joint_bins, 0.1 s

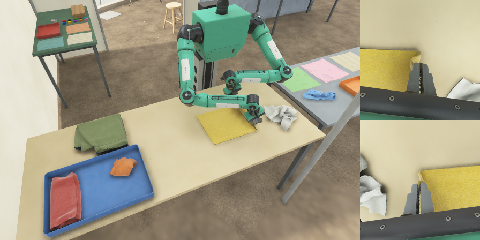R joints 52 17 -63 86 63 -82 57, 597 16 858, 0 33 -94, 0 -94 -33, 4. L joints 58 11 -93 115 62 -114 -76, 341 11 862, -1 33 -94, 0 94 33, 3. Torso joints 689. Base. Camera 1335 -742 1870, -66 23 -72, 34 94 -2

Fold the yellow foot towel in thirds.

123 134 133 131 133 134 121 14 132 117 122 117 133 125 132 11 129 128 128 128
